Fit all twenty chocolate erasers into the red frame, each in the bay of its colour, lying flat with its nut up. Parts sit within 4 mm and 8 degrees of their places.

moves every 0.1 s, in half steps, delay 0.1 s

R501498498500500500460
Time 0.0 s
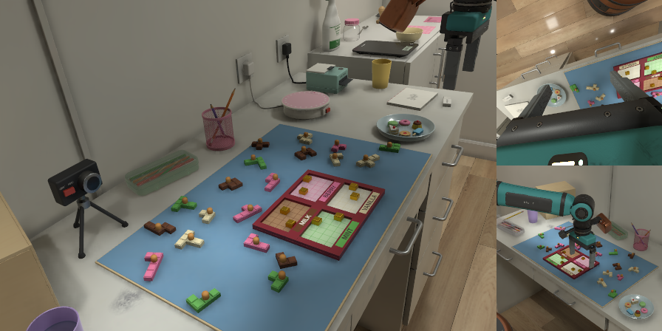C530 R594575448500600500436500423110

R496502504500494500460
R487508516500486500460
R476522535500474500460
R467538553500460500460
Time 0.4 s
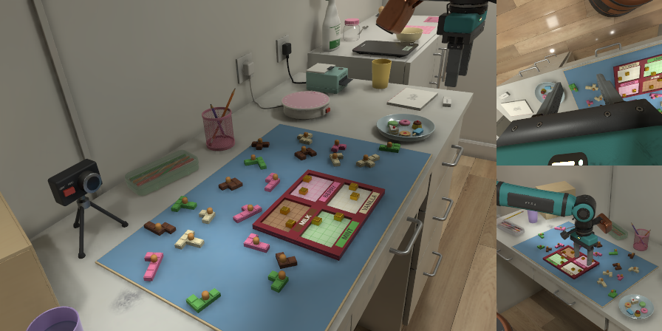C530 R591576451500600500443500418043

R460560567500450500477
R453580575500444500500
R451600579502440501500
R451616580502438501500
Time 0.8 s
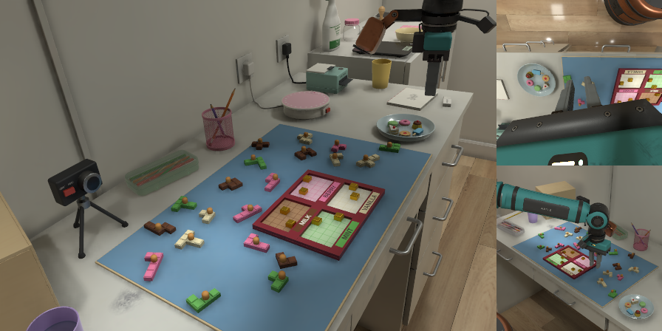C530 R583590465500600500474500403020

R452624577502442501500
R455628571500448500500
R465610556500458500500
R477582537500470500500
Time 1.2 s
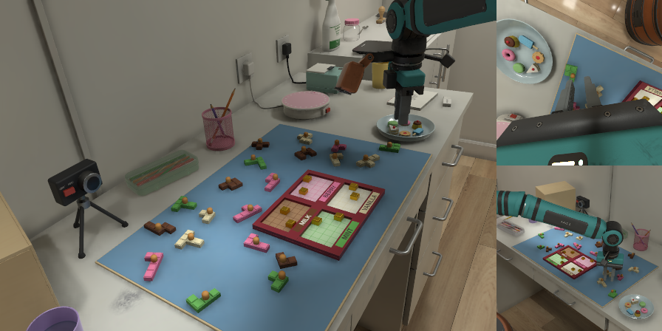C530 R576611477501600500505499400020

R486546520502482501500
hold
hold
hold
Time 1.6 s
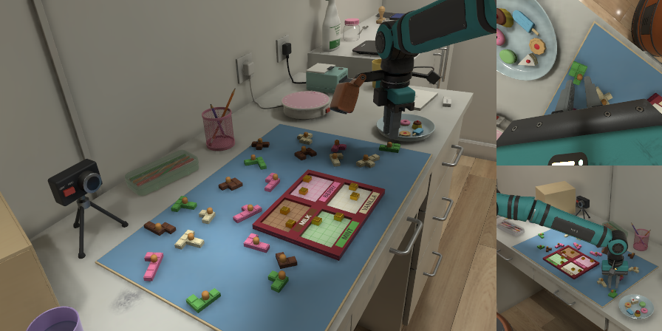C530 R574620481500600500516500401020

hold
hold
R501494498
R502494496
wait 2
R499496497
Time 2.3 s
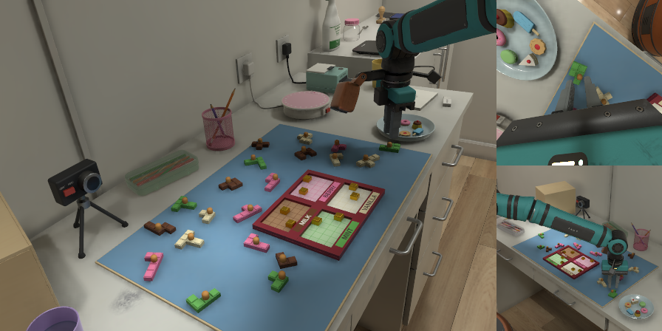C530 R574620481500600500516500401020

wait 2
R499508497
R499524497
R499534497
R499532497
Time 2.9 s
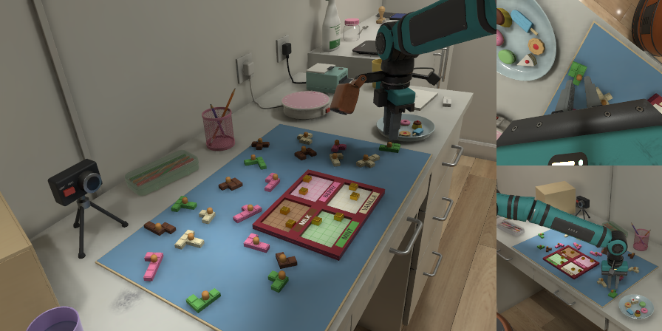C530 R573622481500600500516500401020

R500522496
R502514496
hold
R501500498500500500480
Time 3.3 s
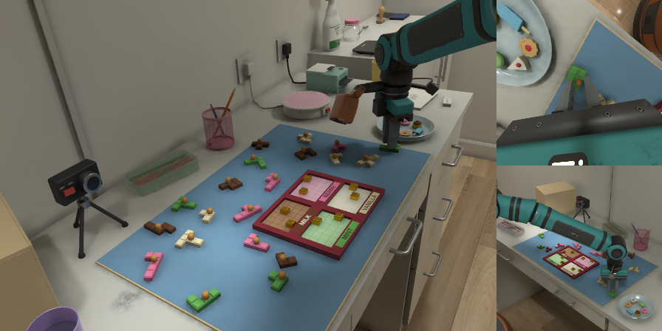C530 R573627481500600500516500401020

hold
hold
hold
hold
R501488498
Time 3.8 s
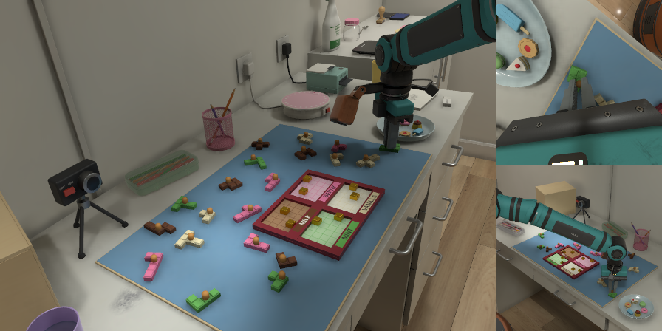C530 R573627481500600500516500401010

R501476498
R496460494500498500500
R492448485500494500500
R479450462500482500500
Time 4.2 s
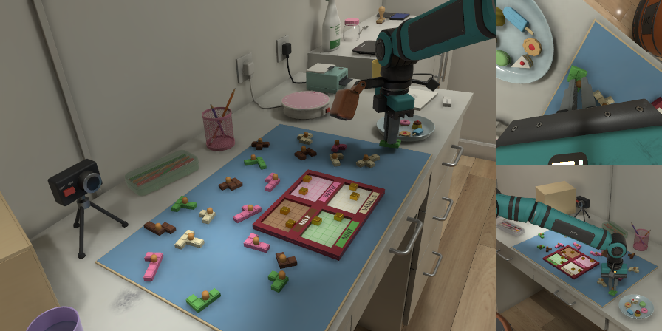C530 R573622480500600500517500402010

R462462434500468500500
R444478402500454500500
R432488381500446500500
R427492369499440502500
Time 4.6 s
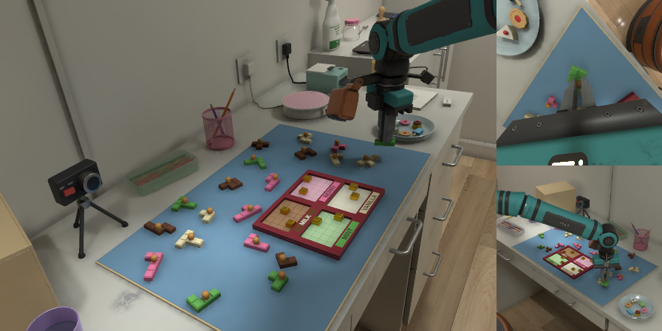C530 R565617468501600500538500407010

R424496367499438502500
R422496366499436502500
R422498366497436501500
R423498365497436501500
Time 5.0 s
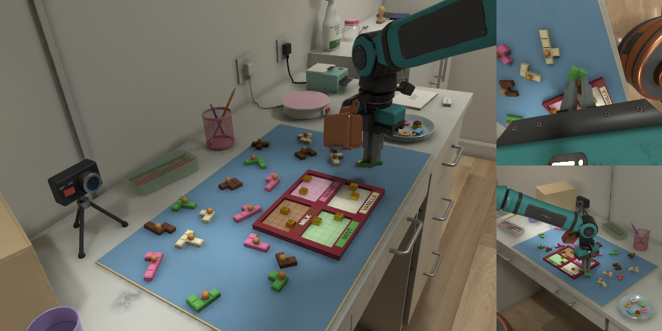C530 R551617444500600501571500429010

R422498366497438501500
R422498366500438500500
R422498366500436500500
R426500371499440502500
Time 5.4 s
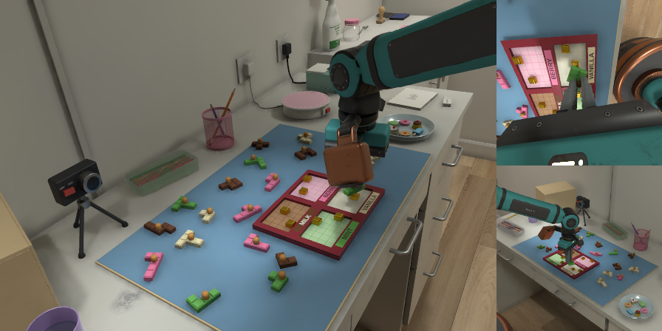C530 R535617417501600501595500468010

R432502383497444501500
R447504406497456501500
R462504434497468501500
R477502461499482502500
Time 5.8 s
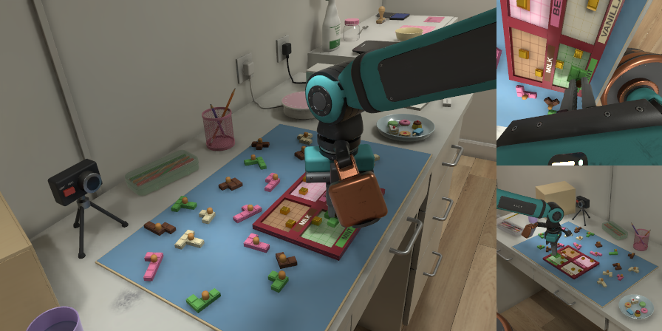C530 R525617399500600500600500497010

hold
R497500492
hold
R501498498
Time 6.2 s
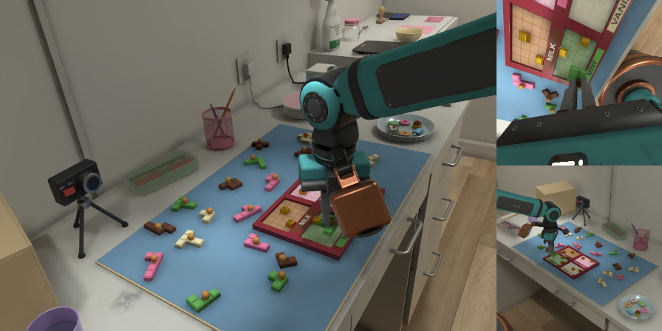C530 R523618396500600500600500500010

hold
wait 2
R502498501
hold
hold
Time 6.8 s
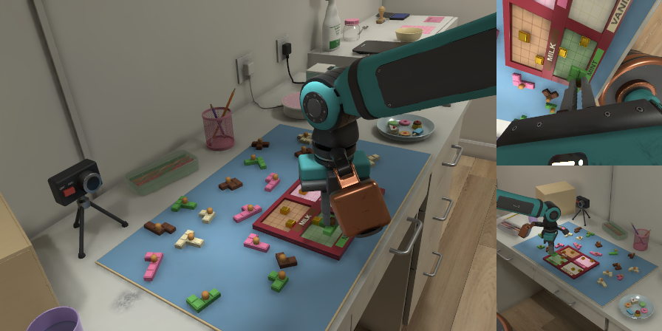C530 R523618397500600500600500500010

R501498498
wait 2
R501512498500498500500
R503526499
R503532499
R503526499
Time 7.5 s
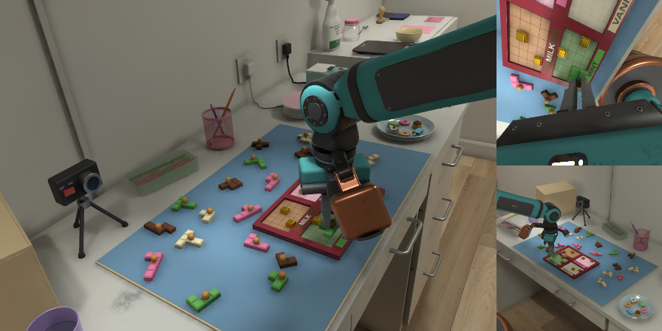C530 R523620397500600500600500501010

R501520498
R501516498
hold
R501502498
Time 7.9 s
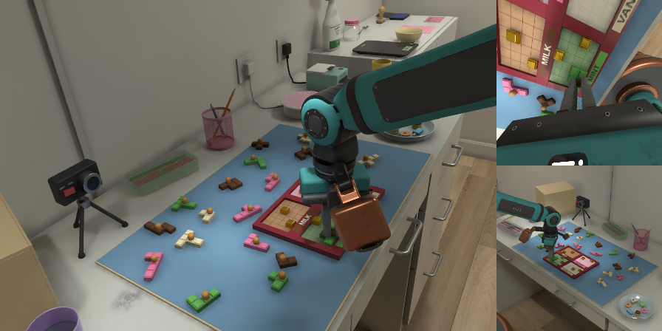C530 R523625397500600500600500501010

hold
hold
R501500498500500500510
hold
R501500498
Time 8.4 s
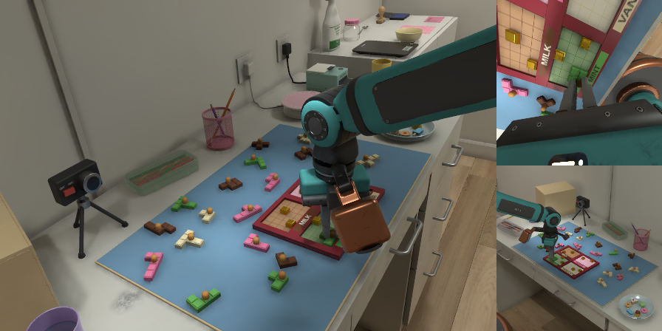C530 R523625397500600500600500501020

hold
R501490498
R501476498
R497464501
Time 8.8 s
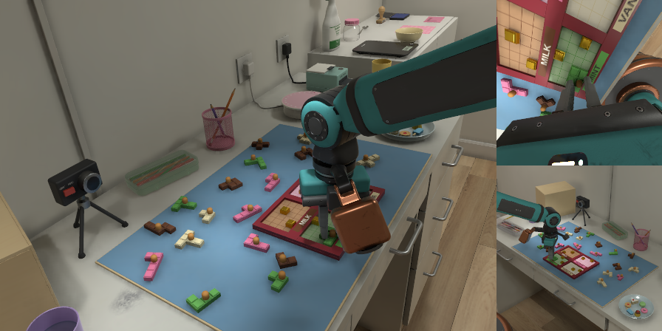C530 R523624396500600500600500501020

R490460506
R468466515500498500500
R437474531500496500500
R405484546500494500500
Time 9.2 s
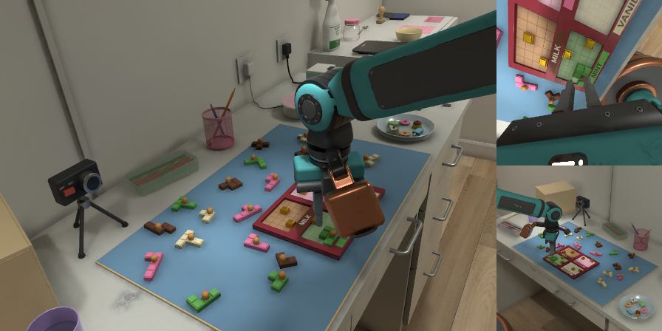C530 R518618399500600500600500502020

R384492558500492500500
R372496563500490500500
R368498566500490500500
R367498565502490501500
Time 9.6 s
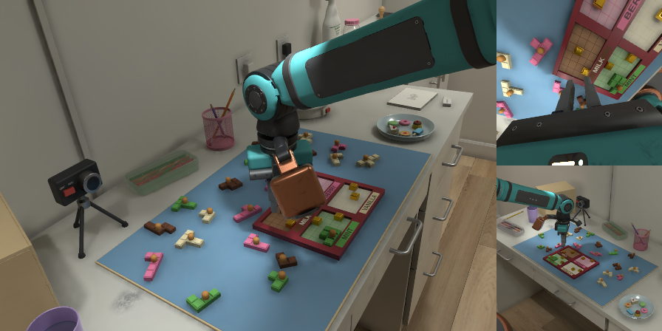C530 R498617409501600500600499507020

R367498565501492503500
R367498565501492503500
R367500568501492503500
R372502563502490501500
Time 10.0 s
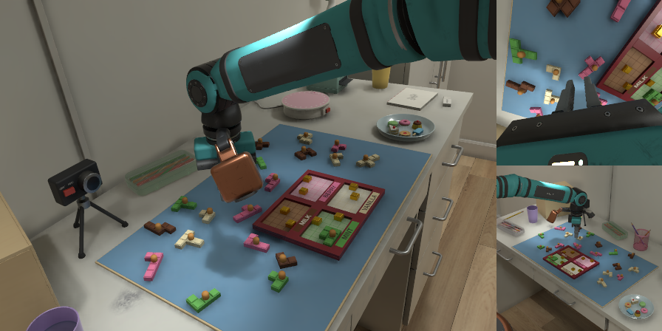C530 R474617422500600500599500512020

R382506557502492501500
R405508546500494500500
R432512533499496502500
R461510520
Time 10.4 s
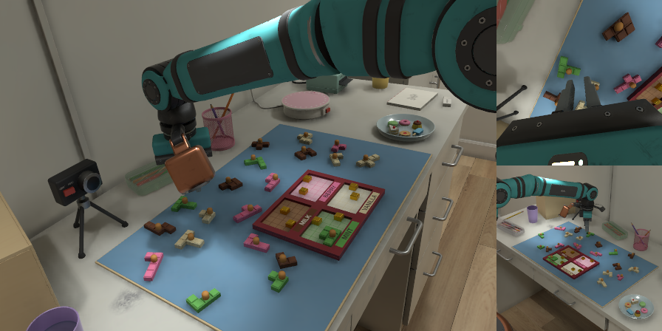C530 R452619433501600499598499517020

hold
R496498503
hold
hold
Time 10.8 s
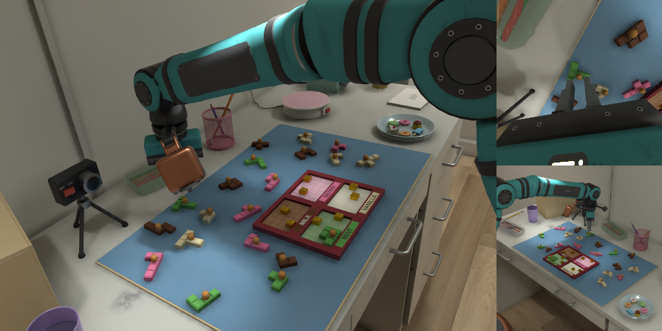C530 R450620434500600499598500518020

R501498498
R501506498
R501520498
R503532499
R502532501
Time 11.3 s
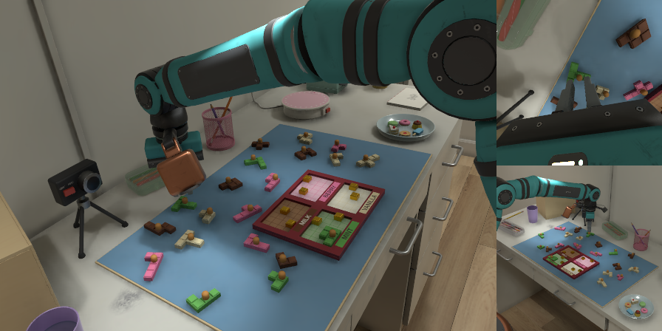C530 R450623434500600499598500518020

R502524501
R501514498
R501508498
hold
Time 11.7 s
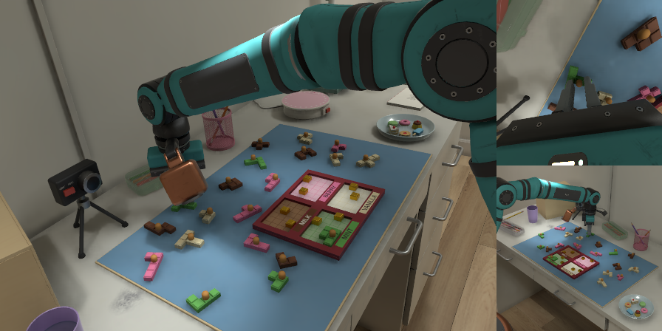C530 R450627434500600499598500518020

R501498498502500501480
hold
R501496498
hold
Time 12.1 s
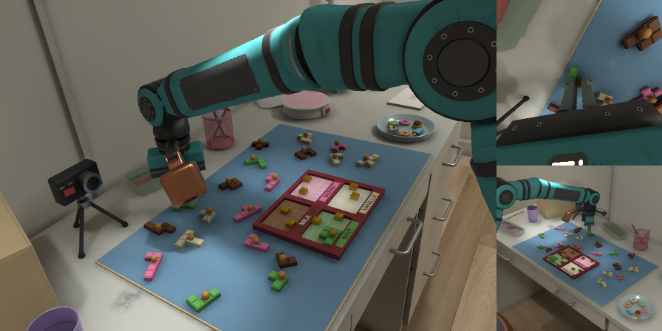C530 R450627434500600500598500518010

R500492500
R503478499
R505462498500502500500
R511448496500510500500
R524450492500528500500
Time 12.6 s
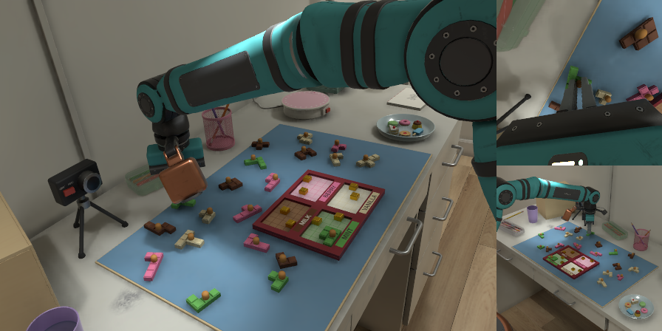C530 R450623434500600500599500517010

R544460484500556500500
R565476477500582500500
R583486473500602500500
R591492470500612500500
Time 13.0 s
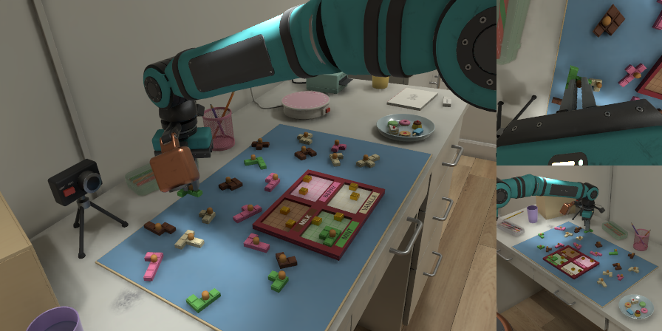C530 R458617431500600500598500478010

R596496470500616500500
R595498467500616500500
R595498467500618500500
R595496467500618500500
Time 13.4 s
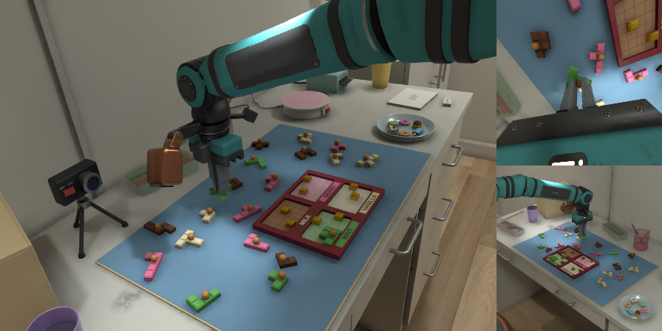C530 R476617426500600500558500418010

R594496469500618500500
R594496469500618500500
R594498469500618500500
R595498467500618500500
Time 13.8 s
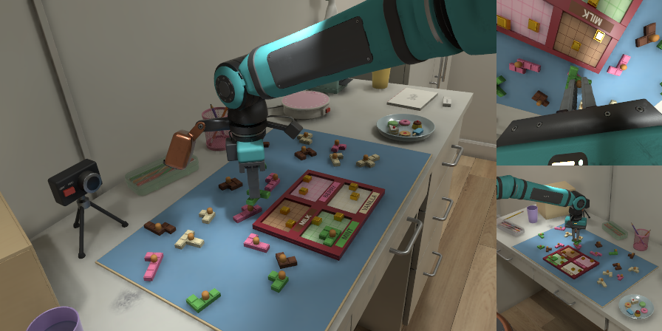C530 R491617421500600500495500400010

R595498467501618498500
R594496469501618498500
R594498469501618498500
R590498469501612498500
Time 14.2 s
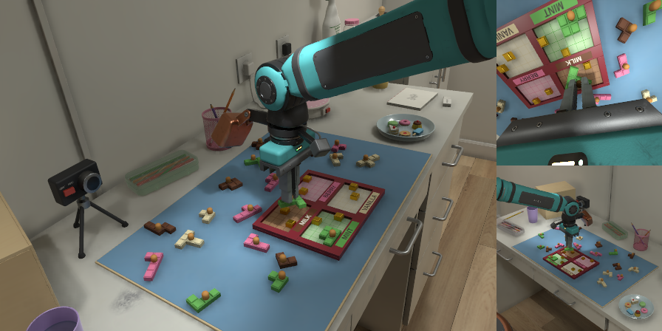C530 R510617414500600500421499438010

R583500473501604498500
R567502478501584498500
R548506484500560500500
R528504489500536500500
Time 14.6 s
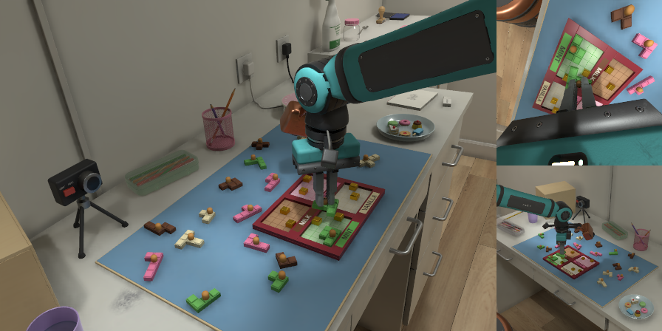C530 R525617410500600500400500496010

R514502494
hold
hold
hold
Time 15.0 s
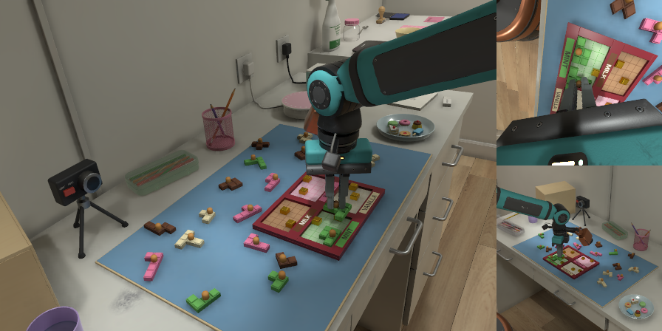C530 R527618409500600500400500507010

R499510497
R499524497500502500500
R501530498
R501526498
R501520498
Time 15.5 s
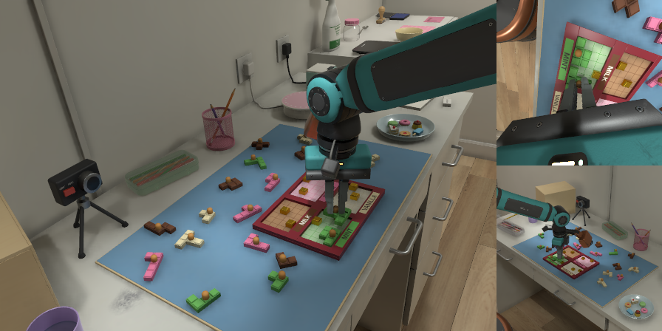C530 R527622409500600500400500508010

R501516498
hold
R501502498
hold
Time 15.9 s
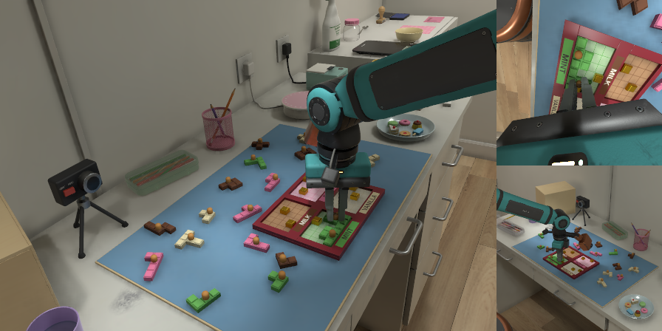C530 R527625409500600500400500508010

hold
hold
R501498498500500500510
hold
hold
